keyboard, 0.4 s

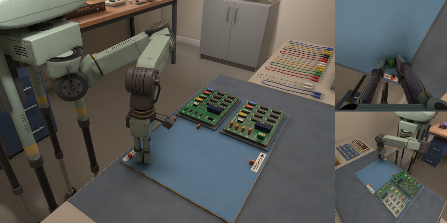R -64 552 583, 0 100 0, -22 0 -98, 25. Base. Camera 585, 0 56 83, 100 -1 0

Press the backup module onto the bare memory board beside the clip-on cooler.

> x25
